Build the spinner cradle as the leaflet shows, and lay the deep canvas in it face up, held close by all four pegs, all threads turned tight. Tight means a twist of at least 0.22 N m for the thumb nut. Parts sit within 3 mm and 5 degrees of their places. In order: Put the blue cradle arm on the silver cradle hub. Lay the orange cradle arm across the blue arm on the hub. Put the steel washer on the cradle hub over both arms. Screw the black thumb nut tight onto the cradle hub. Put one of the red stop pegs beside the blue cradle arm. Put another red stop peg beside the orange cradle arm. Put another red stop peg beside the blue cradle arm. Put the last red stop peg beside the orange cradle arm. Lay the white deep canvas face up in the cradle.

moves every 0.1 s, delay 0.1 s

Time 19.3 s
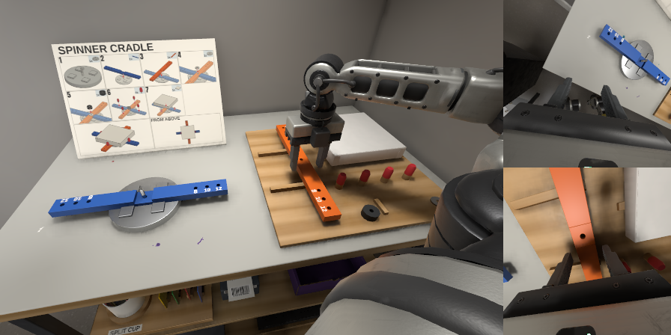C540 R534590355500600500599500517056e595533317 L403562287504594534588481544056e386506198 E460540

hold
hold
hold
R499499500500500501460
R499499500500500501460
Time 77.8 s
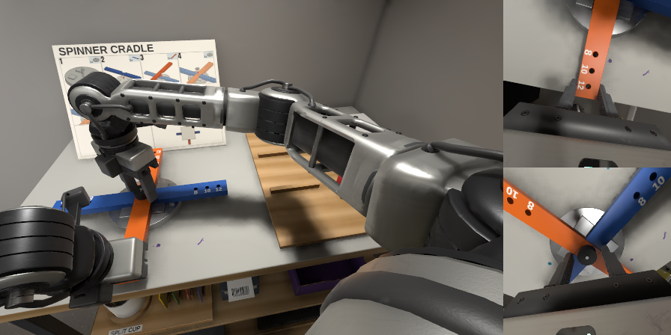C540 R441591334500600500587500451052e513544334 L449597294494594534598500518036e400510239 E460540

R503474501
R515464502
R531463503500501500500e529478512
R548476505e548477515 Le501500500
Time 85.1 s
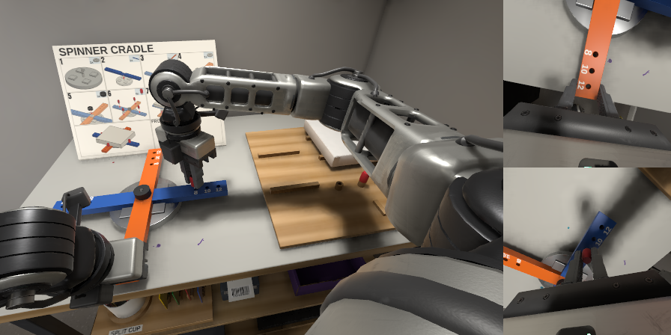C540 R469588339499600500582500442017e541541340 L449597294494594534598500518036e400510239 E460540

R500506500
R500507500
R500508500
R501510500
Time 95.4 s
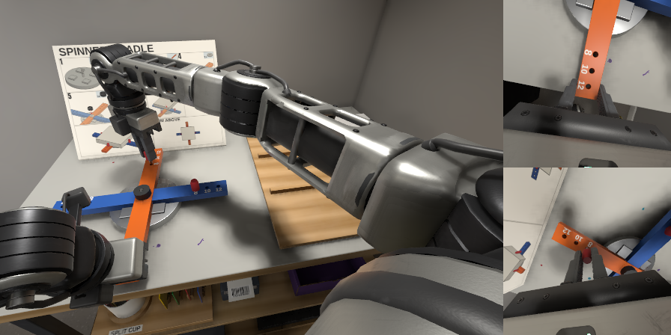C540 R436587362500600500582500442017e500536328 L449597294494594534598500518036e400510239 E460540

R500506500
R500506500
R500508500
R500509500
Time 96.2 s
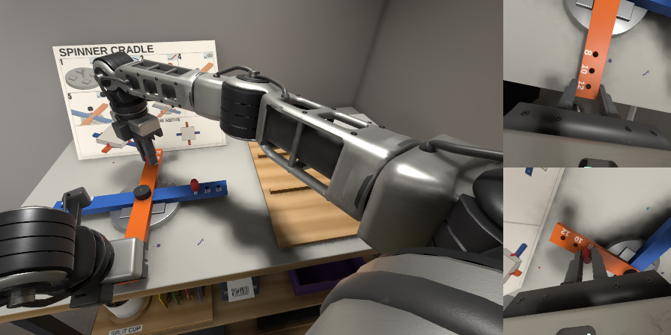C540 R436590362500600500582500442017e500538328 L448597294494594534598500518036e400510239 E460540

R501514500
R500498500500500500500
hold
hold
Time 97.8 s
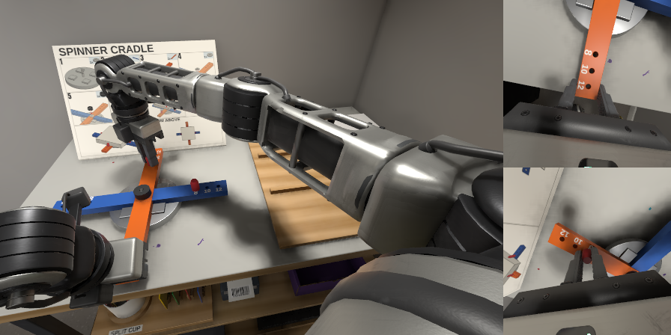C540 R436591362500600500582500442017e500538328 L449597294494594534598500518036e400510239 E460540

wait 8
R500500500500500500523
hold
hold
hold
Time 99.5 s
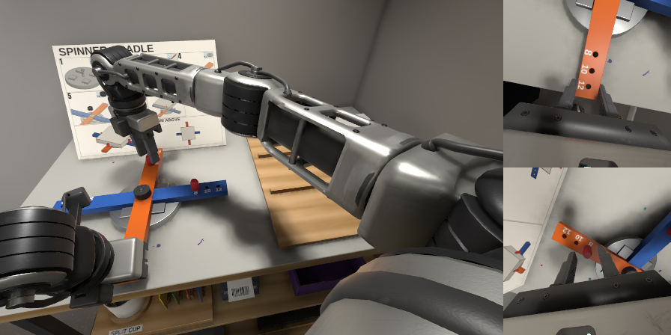C540 R436585362500600500582501442040e501535328 L449597294494594534598500518036e400510239 E460540

R540474498499487499500
R551491497499484500500
R558500496499482500500
R561500495500481500500
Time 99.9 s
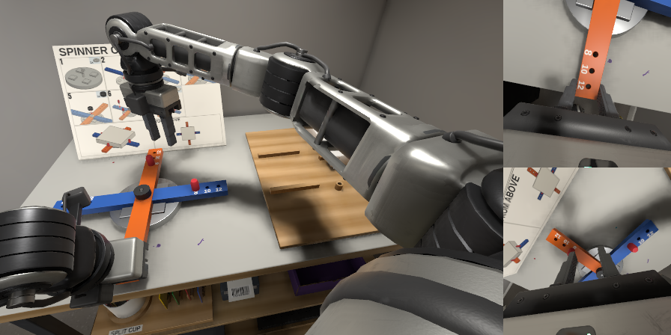C540 R449574361500600500589500455040e519533337 L449597294494594534598500518036e400510239 E460540

R562501495499480499500
R562501495499480499500
R562501495499480499500
R562500496499480500500
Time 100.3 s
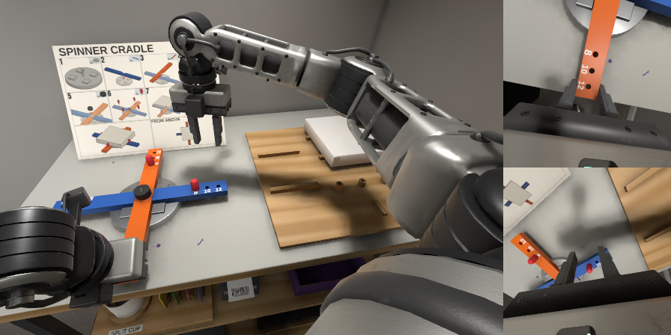C540 R475574359500600501598500482040e546535340 L448597294494594534598500518036e400510239 E460540

R562501496499480500500
R562501495499480499500
R562500495500480499500
R562500496500480500500
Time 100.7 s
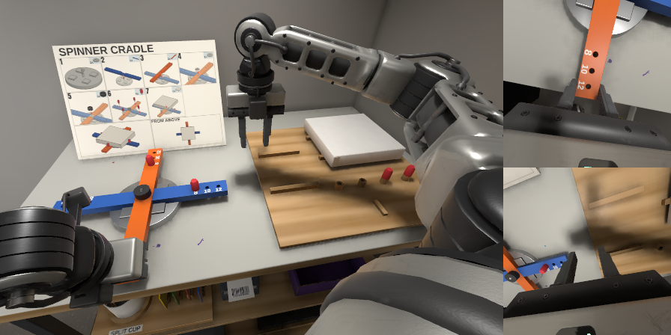C540 R505574357500600500599500515040e572535333 L448597294494594534598500518036e400510239 E460540

R562500496499480500500
R561500496499480499500
R561500496500480499500
R561501495500480500500
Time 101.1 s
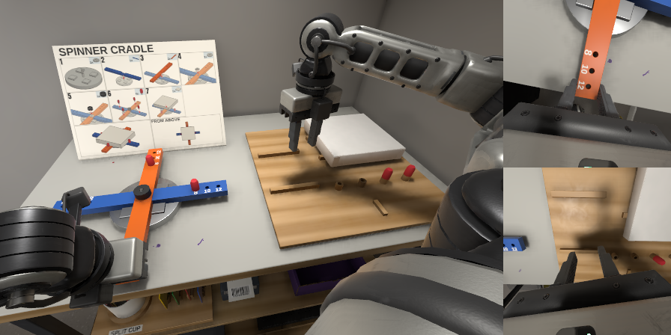C540 R529574355500600500591500541040e593532318 L448597294494594534598500518036e400510239 E460540

R562502496499480500500e530494458
R561503496499480499500e524494459
R557504496500482499500e519494462
R551504496500484499500e515496466
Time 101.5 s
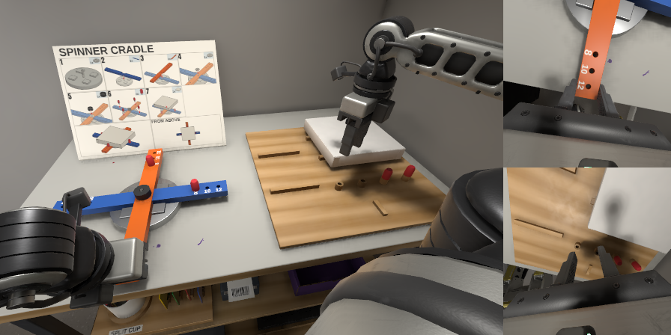C540 R556575353500600500575500566040e607529299 L449597294494594534598500518036e400510239 E460540

R539503497500487500500
R526502498500491500500
R513501499500495500500
hold
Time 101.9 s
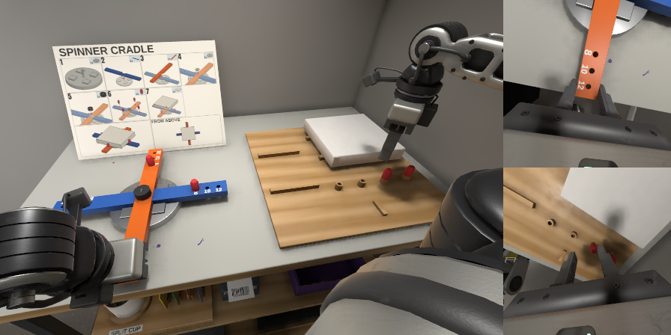C540 R577576351500600500558500581040e611527288 L448597294494594534598500518036e400510239 E460540

hold
hold
hold
R505511499
R511523498
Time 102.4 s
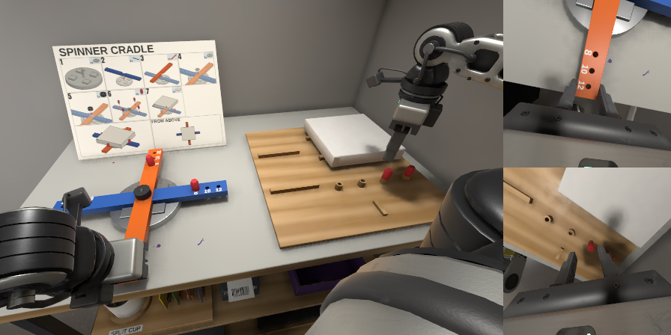C540 R578576351500600500557500582040e612527287 L449597294494594534598500518036e400510239 E460540

R511529498
R508529499
R504525499e500503500
R501519500e500504501
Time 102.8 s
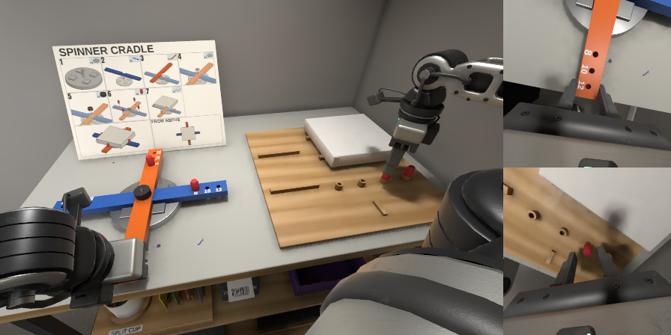C540 R582588350500600500557500582040e612527285 L449597294494594534598500518036e400510239 E460540

R499510500
R500503500
hold
hold
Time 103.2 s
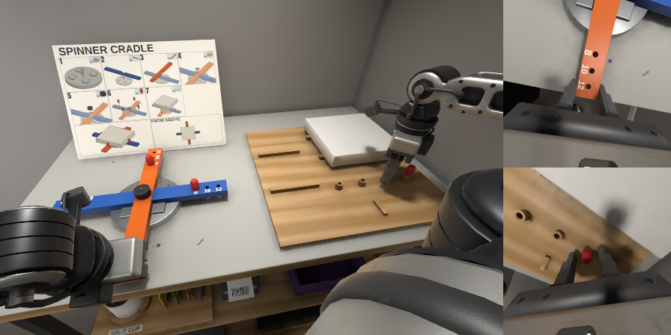C540 R582593350500600500557500582040e612527285 L449597294494594534598500518036e400510239 E460540

R500500500500500500460
hold
hold
hold
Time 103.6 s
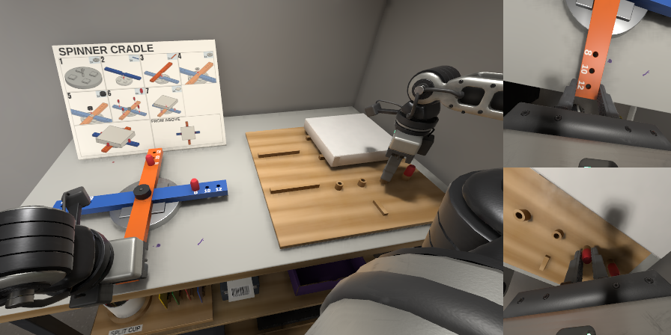C540 R582593350500600500557500582017e612527285 L449597294494594534598500518036e400510239 E460540

R500497500
R500486500
R497473500
R483464498
R466462495
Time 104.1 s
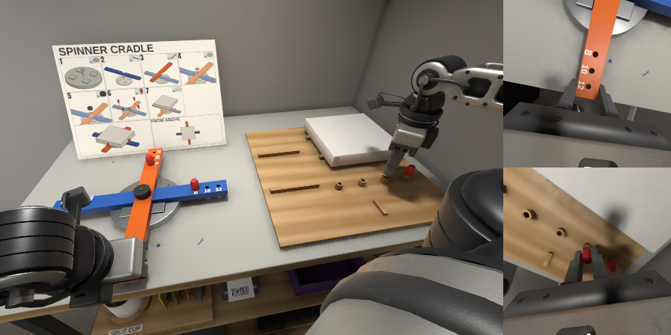C540 R582587350500600500557500582017e612527285 L448597294494594534598500518036e400510239 E460540

R450476493e492504524
R439492491e489506531
R434500491e484506538
R434501490e478507543
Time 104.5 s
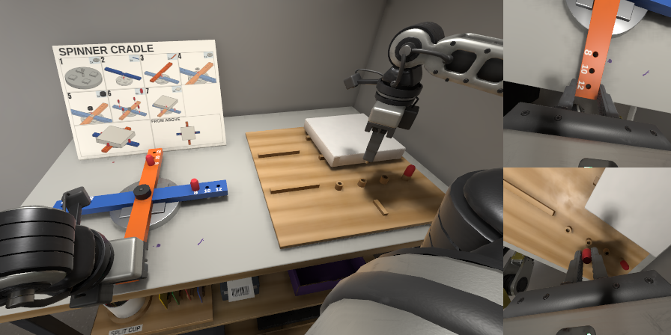C540 R562576347500600500557500582017e609528294 L449597294494594534598500518036e400510239 E460540

R435500491
R435500491
R435501490
R434501490
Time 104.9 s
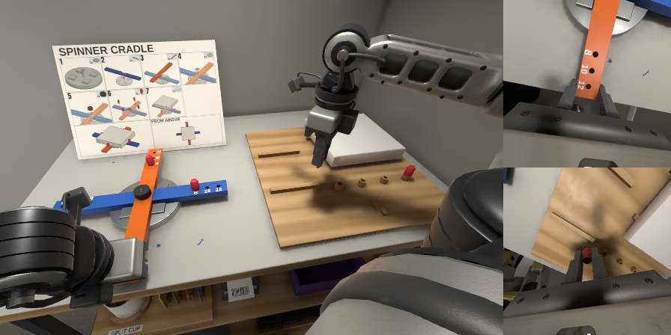C540 R533576343501600500557500582017e598531314 L449597294494594534598500518036e400510239 E460540

R435501491
R435500491e442507536
R434500491e438504530
R434500491
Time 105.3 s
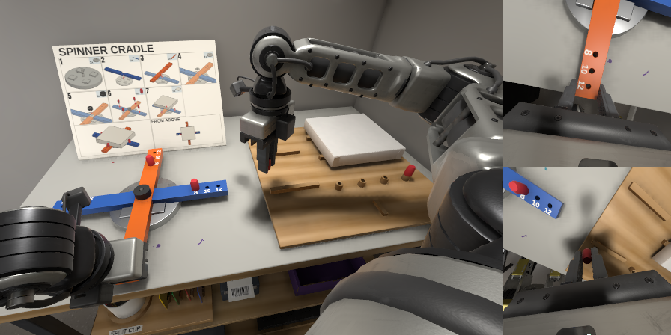C540 R505577339501600500557500582017e575535332 L449597294494594534598500518036e400510239 E460540

R435500490
R435500490
R434500491
R434501491
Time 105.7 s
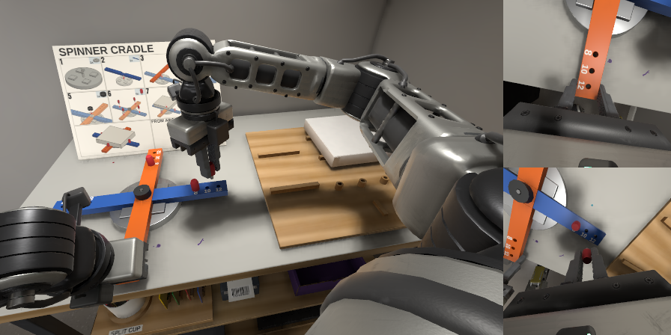C540 R476577336501600500557500582017e546537340 L449597294494594534598500518036e400510239 E460540

R435501491
R435501491
R435502491
R436506492
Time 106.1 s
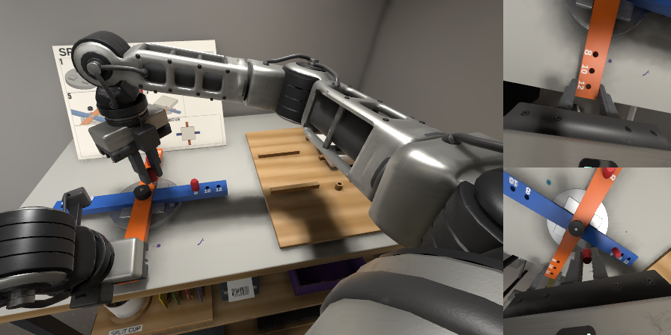C540 R447577332501600499557500582017e518536336 L449597294494594534598500518036e400510239 E460540

R441514493
R450520494
R466519496
R480514499
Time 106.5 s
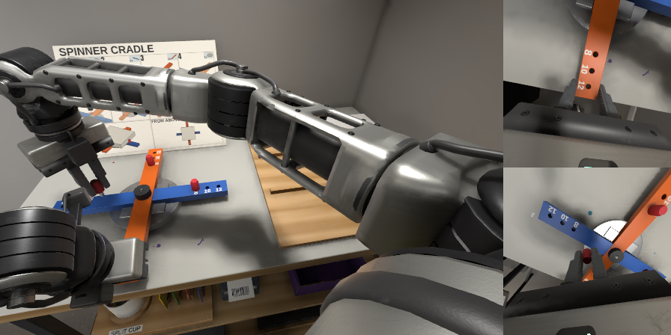C540 R422582328501600499557500582017e493535323 L449597294494594534598500518036e400510239 E460540

R491508501
hold
hold
hold
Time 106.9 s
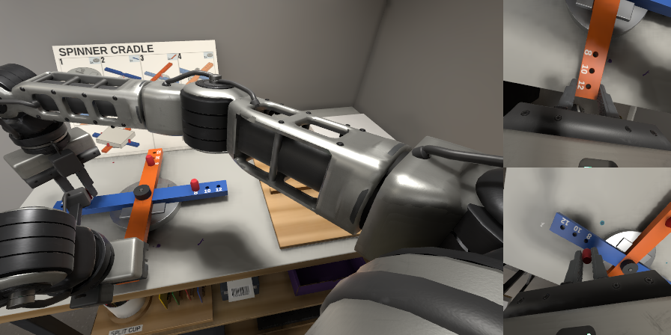C540 R417586327500600500557500582017e488536318 L449597294494594534598500518036e400510239 E460540

hold
R500500501
R498501502
R496501503
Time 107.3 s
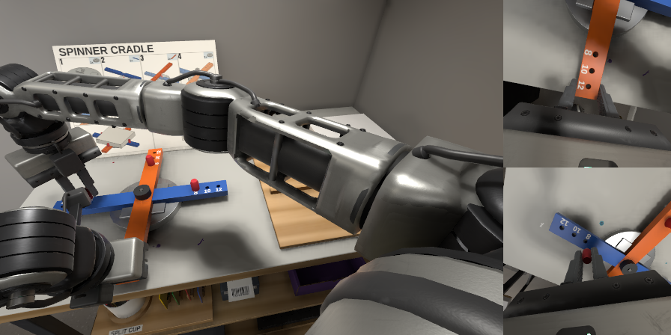C540 R417586328500600500557500582017e488536319 L449597294494594534598500518036e400510239 E460540

R495501503
R495501503
R496502503
R496502503
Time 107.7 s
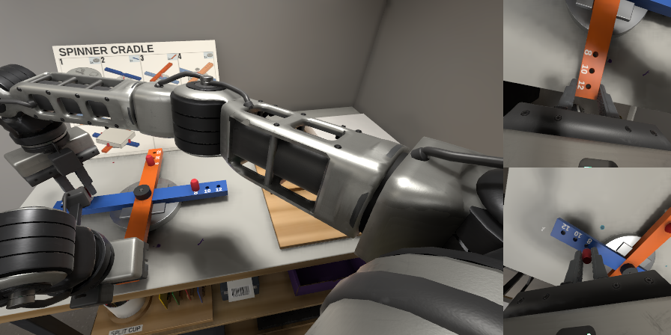C540 R415587329500600500557500582017e486536316 L449597294494594534598500518036e400510239 E460540

R497503502
R499504501
R500505500
R500506500
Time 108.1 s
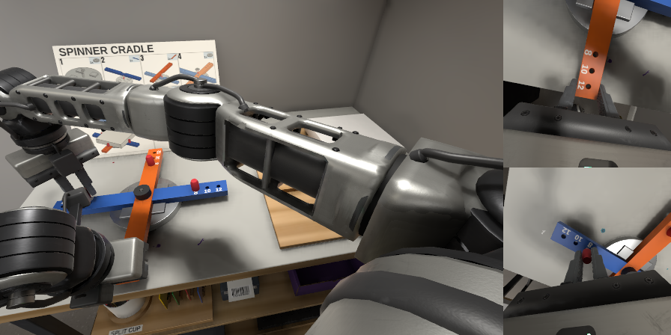C540 R414588330500600500557500582017e484536314 L449597294494594534598500518036e400510239 E460540

R500506500
R500508500
R500508500
R500510500500500499500
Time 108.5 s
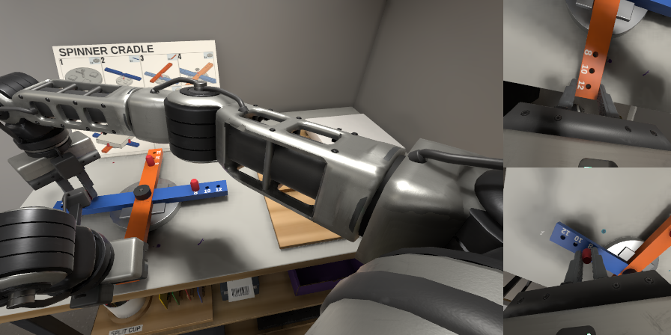C540 R414590330500600500557500582017e484537314 L448597294494594534598500518036e400510239 E460540

R500511500
R500512500
R500512500
R500512500
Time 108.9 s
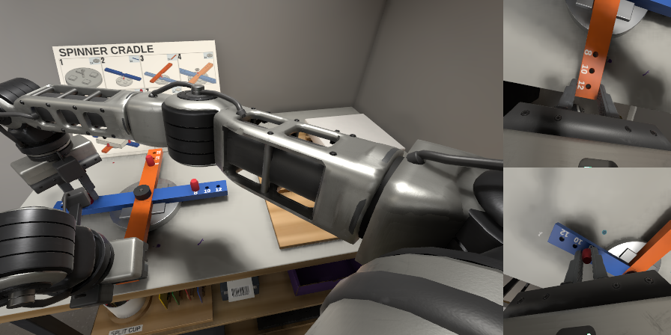C540 R414591330501600500557500582017e483538314 L448597294494594534598500518036e400510239 E460540

R500501500
hold
hold
hold
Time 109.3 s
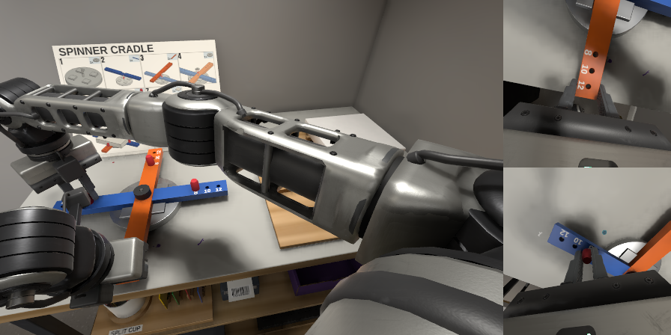C540 R414591330501600500557500582017e484538314 L449597294494594534598500518036e400510239 E460540

hold
hold
R500499500
R500498500
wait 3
R500498500500500500523 L499500500500500500520
hold
hold
